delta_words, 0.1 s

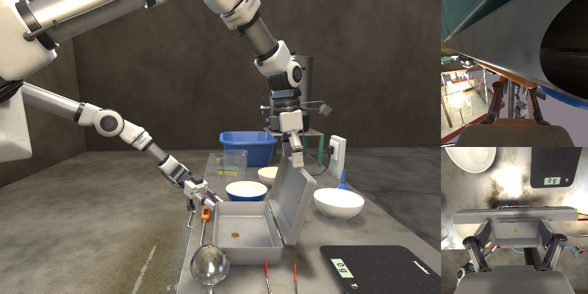R 189 181 638, 14 99 0, -2 0 -100, 89. L -24 365 772, 65 24 -72, 74 0 67, 22. Camera 1308, 0 22 98, 100 2 0

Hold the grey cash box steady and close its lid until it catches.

R right 0 close 33 L right 0 tipaway 0 close 1
